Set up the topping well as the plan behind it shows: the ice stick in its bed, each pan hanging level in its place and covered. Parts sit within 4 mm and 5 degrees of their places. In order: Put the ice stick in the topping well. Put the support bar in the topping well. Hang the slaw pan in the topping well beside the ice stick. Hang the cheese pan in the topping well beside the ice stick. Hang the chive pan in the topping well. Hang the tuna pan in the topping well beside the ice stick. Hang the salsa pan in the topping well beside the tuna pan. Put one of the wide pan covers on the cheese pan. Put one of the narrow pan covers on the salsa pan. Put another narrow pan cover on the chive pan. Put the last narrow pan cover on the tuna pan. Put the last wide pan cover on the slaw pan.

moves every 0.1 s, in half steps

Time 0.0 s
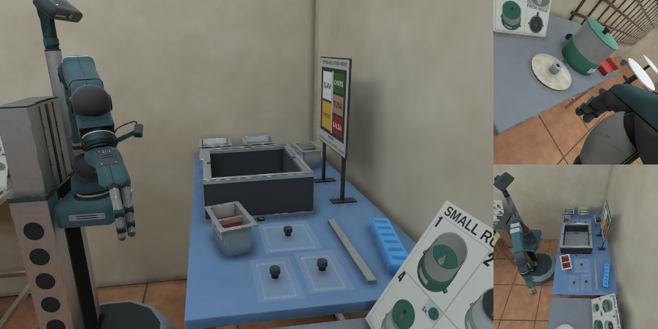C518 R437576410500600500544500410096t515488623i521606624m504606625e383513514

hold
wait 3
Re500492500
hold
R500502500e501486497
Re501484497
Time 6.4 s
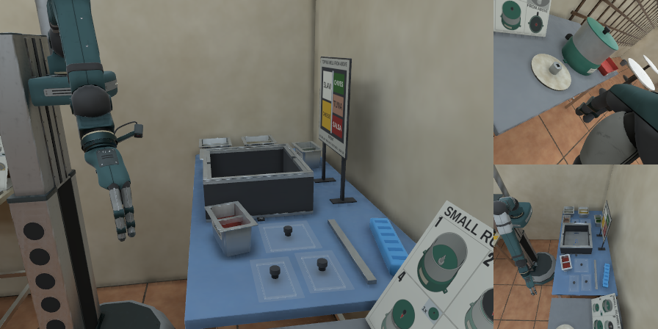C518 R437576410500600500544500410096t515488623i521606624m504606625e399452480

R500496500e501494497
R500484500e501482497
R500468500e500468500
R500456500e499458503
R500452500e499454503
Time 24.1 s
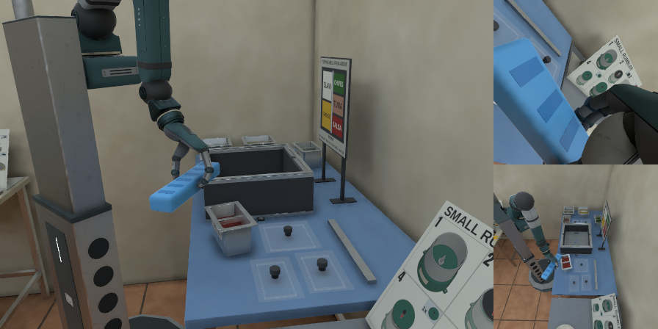C518 R462575458485594469595505469049t516514624i524579625m507579625e444435480

B442496570
B446496564
R500496500 B452497558
B458497550
B465498541
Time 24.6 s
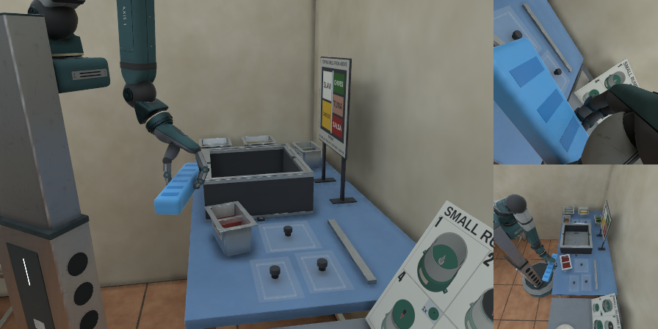C518 R459575455492594466599505490049t516514624i524579625m507579625e436435473

B472498533
R500498500 B480499523
B488499513
B496499506
B505499503
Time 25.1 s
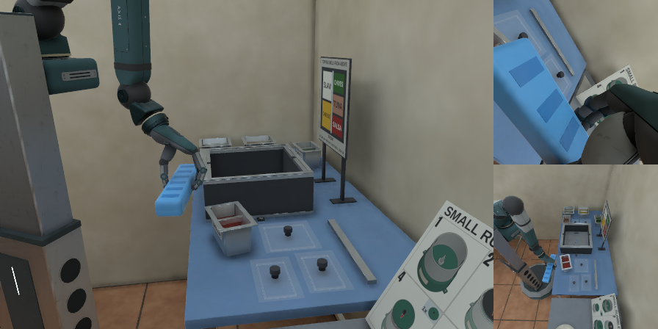C518 R458575454494594465600505496049t516514624i524579625m507579625e434435469

B515499505
B524499509
B532500513
B539500516
B547500516
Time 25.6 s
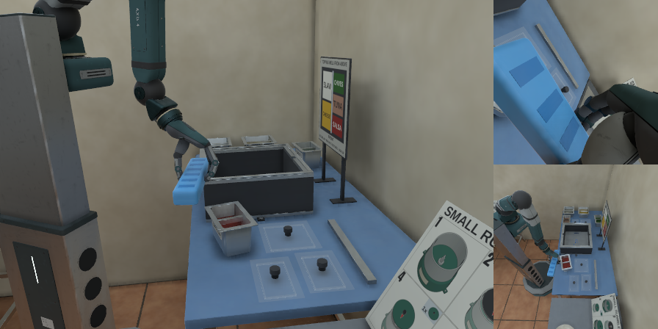C518 R465575470494594465600505497049t516514624i524579625m507579625e439435482

B554501516
B559501518
Rt500527495 B564501517
B568502517
B570502518
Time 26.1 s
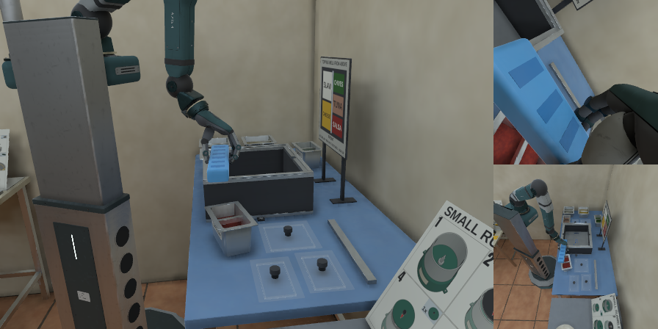C518 R479575506496594465600505503049t515514625i524578626m507579625e452435516

B571502516
B571502515
B571502515
B569502513
B566502512
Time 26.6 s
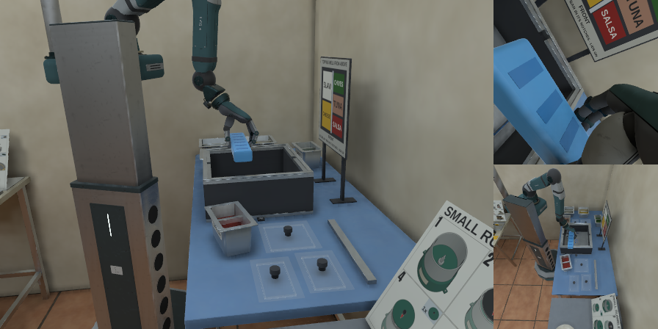C518 R493575547498594465600505508049t515514625i524578626m507579625e465435555

B562502511
B556501509
B550501507
B543501507
B535501506
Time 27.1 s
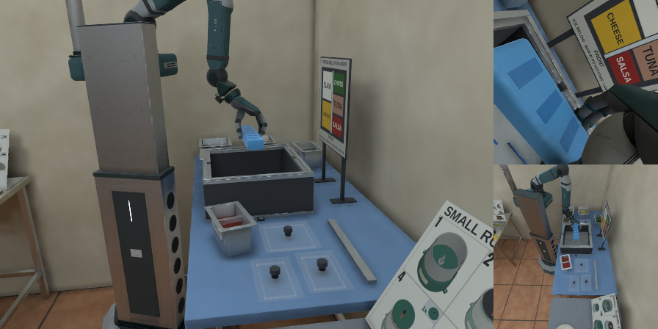C518 R501575577499594465599505512049t515514625i524578626m507579625e474435586

B527501503
B518501501
B509501500
hold
hold
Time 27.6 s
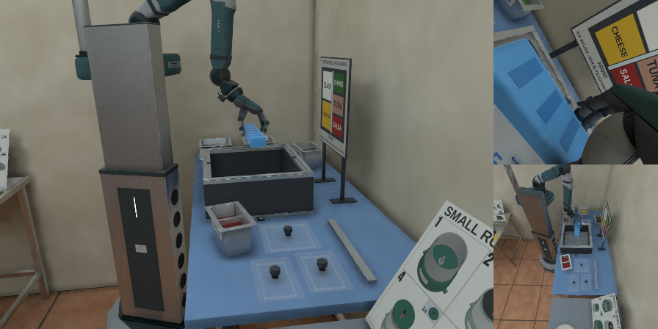C518 R503575583499594465599505512049t515514625i524578626m507579625e476435595

hold
hold
hold
hold
R499498496 B500500500
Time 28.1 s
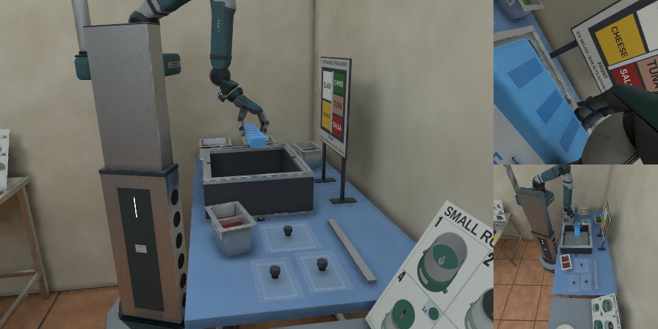C518 R503575583499594465599505512049t515514625i524578626m507579625e476435595

R496508487501504502500
R493522477501506504500
R493548479
R495568485500502500500
R498574492500502500500
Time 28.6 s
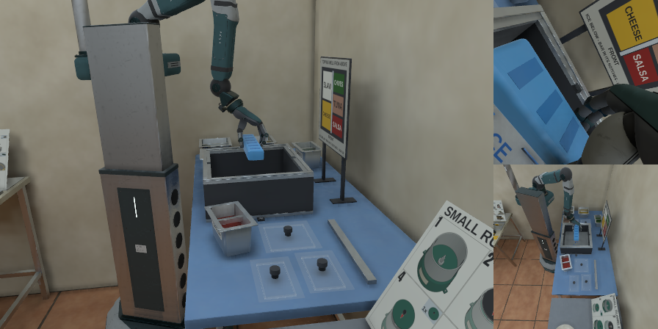C518 R502587579496594465599507508049t515514625i524578626m507579625e479445590

R499570498
R499562503
R499554503
R499552503
R498552501
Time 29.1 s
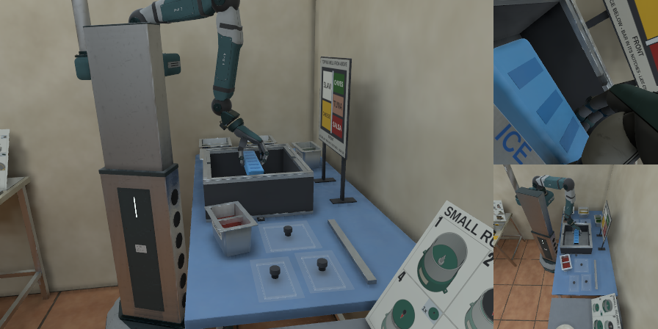C518 R501604579496594465599507508049t515514625i524578626m507579625e484462588

R500552500
R501550502
R499550503
R499550503
R498546501
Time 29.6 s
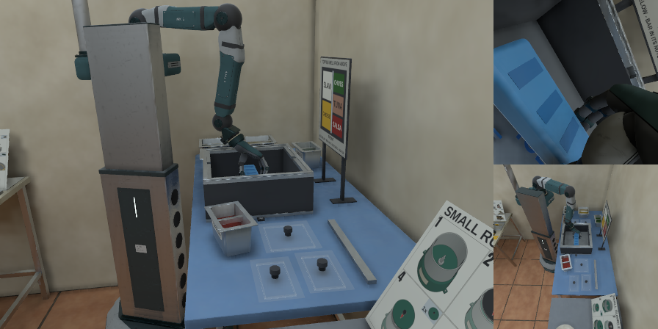C518 R502619579496594465599507508049t515514625i524578626m507579625e485477587

R500538500
R501522502
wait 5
R500496500
hold
R501496502
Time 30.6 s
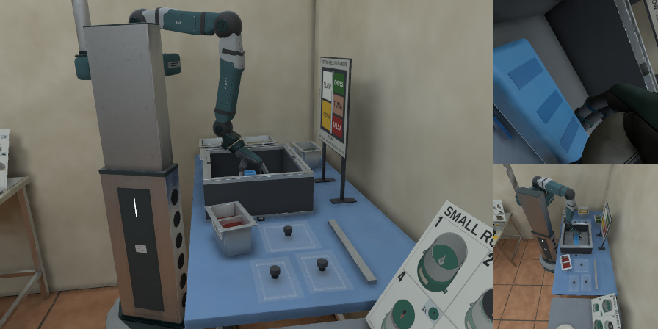C518 R502623579496594465599507508049t515514625i524578626m507579625e485483588

hold
hold
R499508498
R499518498
R498520501
R500516500
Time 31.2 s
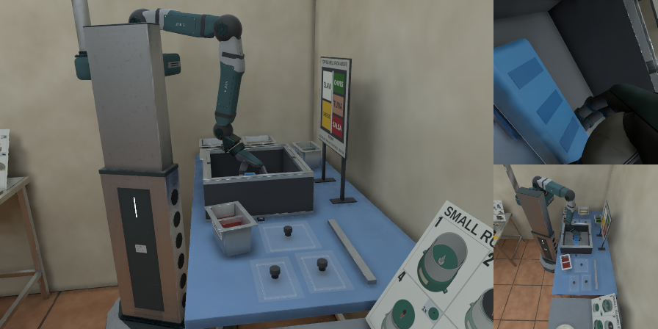C518 R502626579496594465599507508049t515514625i524578626m507579625e485486588

R498510501
hold
hold
R500502500t501521496i499490499m500490498
Rt500507499i500497499m500497499
R500500500t500499500i500501500m500501500
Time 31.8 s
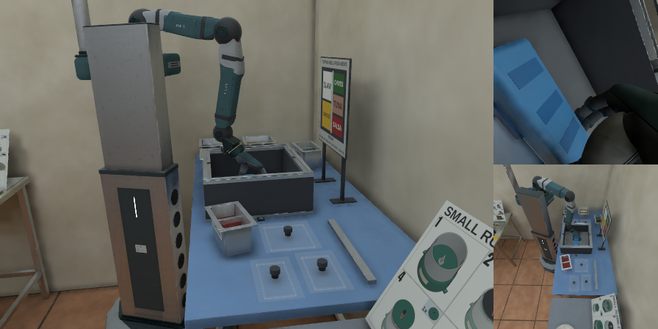C518 R502627579497594465599507508051t515513625i524579625m507579625e485487588

Rt500497500i500503500m500503500
Rt500496500i500505500m500505500
Rt500490500i500512500m500512500
Rt500492500i500509500m500509500
Rt500495500i500505500m500505500
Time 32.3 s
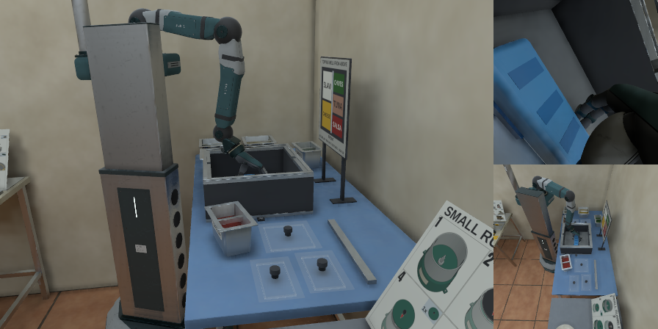C518 R502628579496594465599507508071t515503625i524590626m507590625e485487588

R500496500
R500478500t500501500
R500456500
R500438500
R500426500
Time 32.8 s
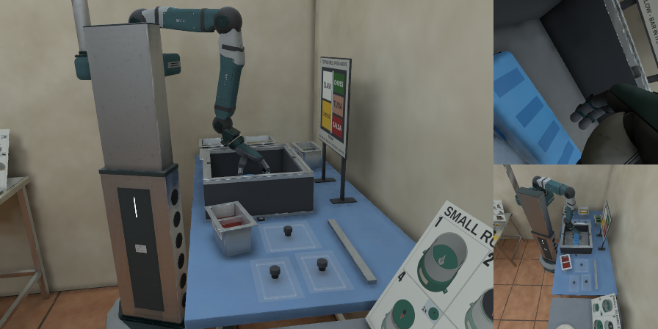C518 R502617579497594465599507508070t515504625i524590625m507589625e485479588

R500412500
R500400500
R499392498
R499390498
R499394498
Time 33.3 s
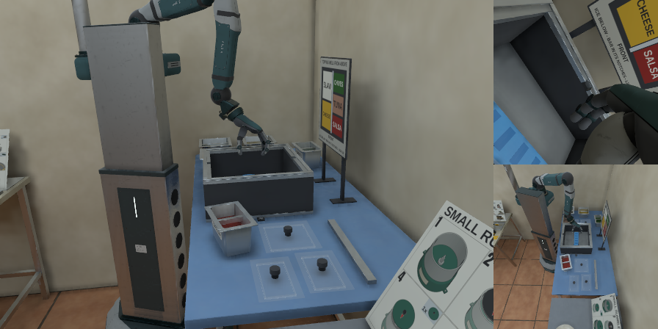C518 R502590579497594465599507508070t515504625i524590625m507589625e482452589

R499404498
R501422497
R499444498
R500472500
hold
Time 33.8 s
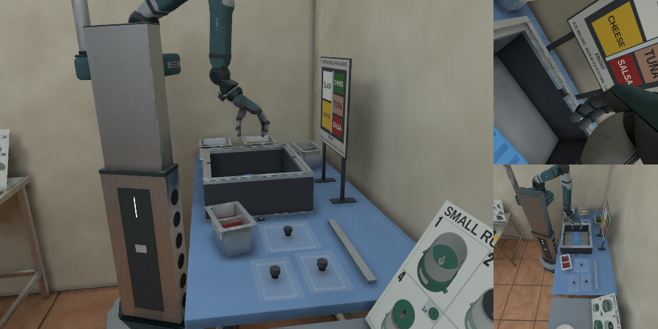C518 R502575579497594465599507508070t515504625i524590625m507589625e475434592

R500500500
hold
hold
Rt500498500i499502500m499494499
Rt500493500i496508500m498475490
Rt501488499i494512499m499461472
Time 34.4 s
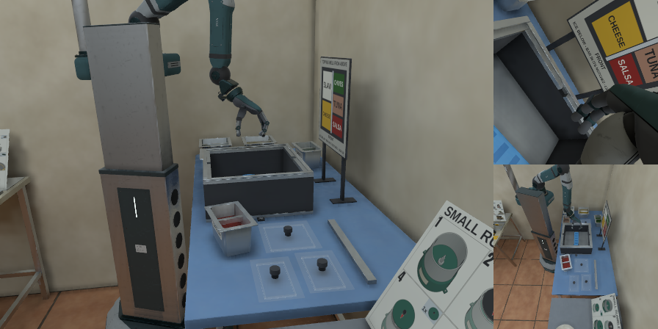C518 R502575579496594465599507508069t515500625i521595626m505574620e474434592

Rt501486498i494513498m500462458
Rt500490498i495509498m503478464
Rt500494499m502494479
Rm500497492
Rm500499494
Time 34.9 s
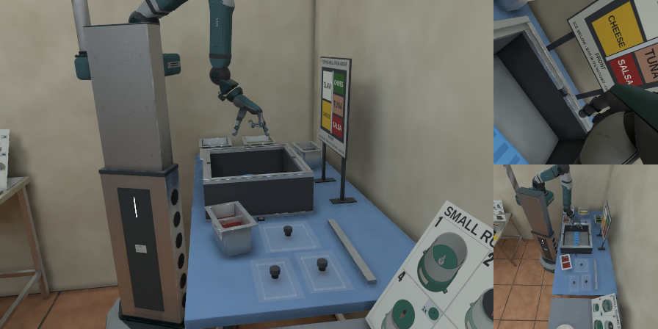C518 R502575579496594465599507508072t515487623i515606623m506544578e474434592

hold
hold
hold
hold
B498500501
B493500502
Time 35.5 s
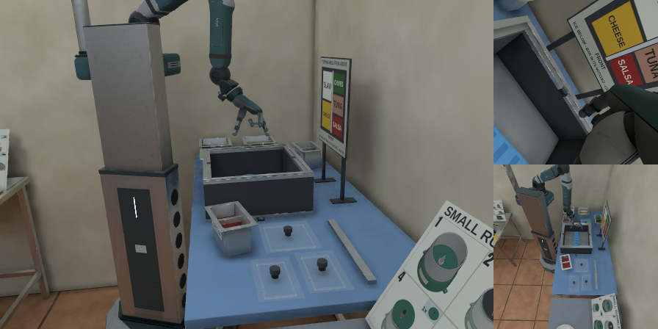C518 R502575579496594465599507508072t515488623i515606623m506543574e474434592

B485500505
B475500508
B466500512
B459499515
B452499517
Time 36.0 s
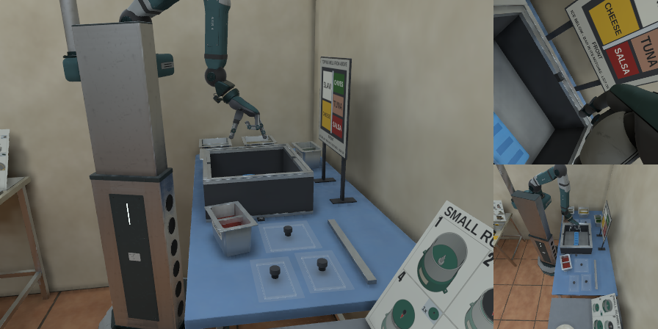C518 R499575567498594465599507512072t515488623i515606623m506543574e471434580

B445499517
B439499518
B436499521
B432499522
B430498523
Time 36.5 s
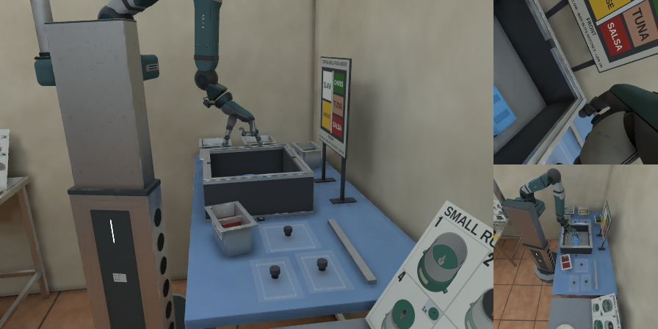C518 R494575541500594465598507520072t515488623i515606623m506543574e466434553

B429498523
B429498521
B430499520
B433499520
B436499521
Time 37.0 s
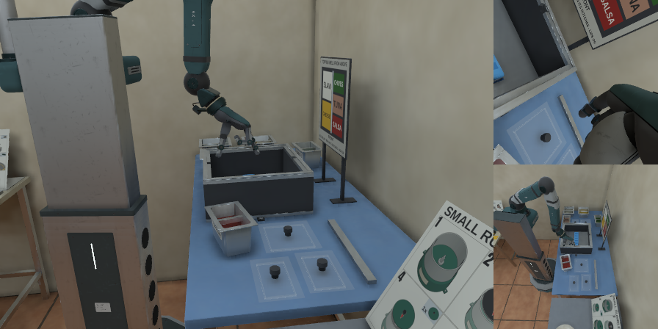C518 R491575512503594465596507527072t515488623i515606623m506543574e462434522

B440499520
B446499517
B453499515
R501500502 B460499513
B468499509
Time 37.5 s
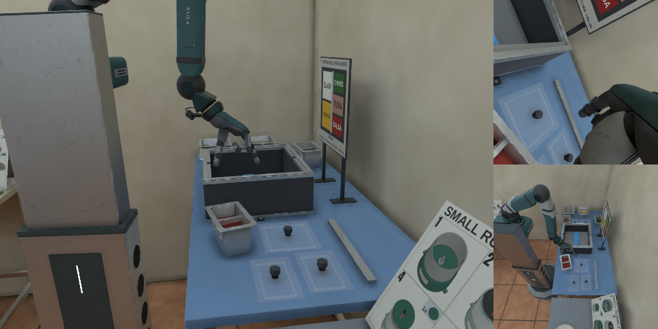C518 R491575493505594466594507533072t515488623i515606623m506543574e461434500

B476499506
B485500503
hold
B503500495
B512500485
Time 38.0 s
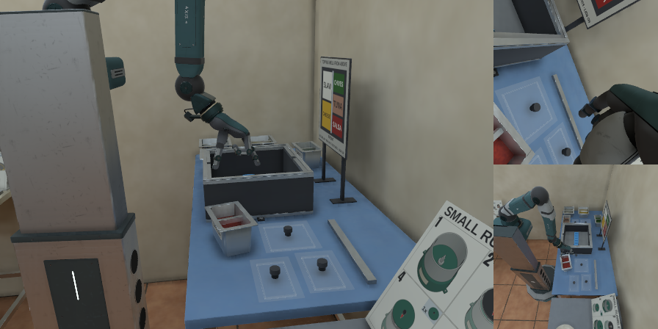C518 R491575488505594465594507533072t515488623i515606623m506543574e461434493

B520499474
R500500500 B528499463
B535498454
B541498445
B546497437
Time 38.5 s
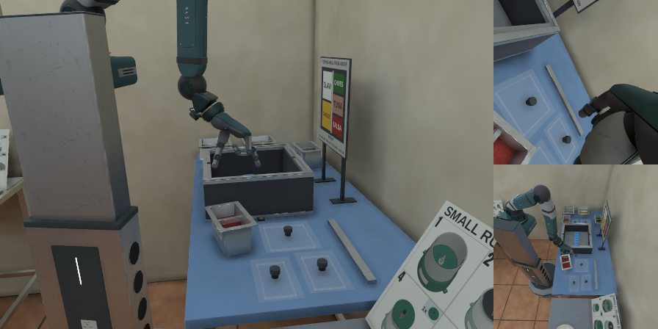C518 R491575488499594465598507517072t515488623i515606623m506543574e462434498

R500500500 B551497430
B555496425
B557496422
B558495420
B558495421
